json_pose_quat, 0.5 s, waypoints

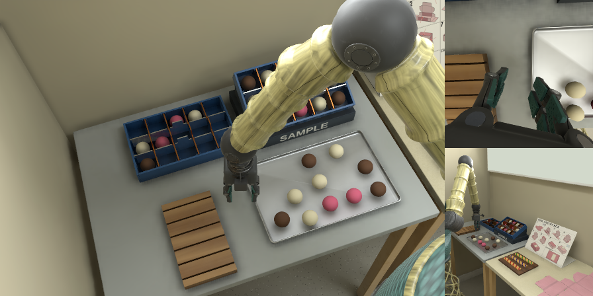R 616 -40 935, 1 0 -100, -73 -68 0, 52. Base. Camera 180 387 2100, 41 -35 -84, -72 -69 -6
{"arm": {"position": [0.616, -0.040, 0.935], "rotation": [0.000, -0.917, 0.398, -0.003], "gripper": 0.052}, "base": [0.000, 0.000, 0.000]}

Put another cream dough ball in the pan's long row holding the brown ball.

{"arm": {"position": [0.525, -0.121, 0.928], "rotation": [0.002, -0.992, 0.129, -0.002]}}
